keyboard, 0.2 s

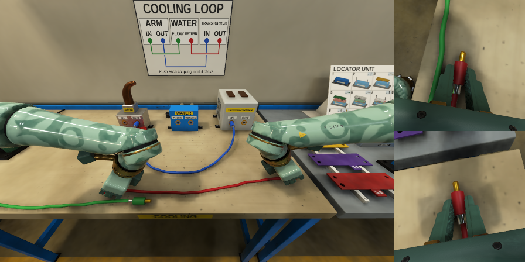R 291 359 255, 60 80 5, 7 0 -100, 17. L -245 357 212, -60 80 -1, 0 1 100, 17. Base. Head 0 35. Camera 376, 0 58 81, 100 0 0

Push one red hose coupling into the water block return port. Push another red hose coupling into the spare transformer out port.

R> a7 r21 w2 q1 x17 L> a1 r21 w2 e2 x17
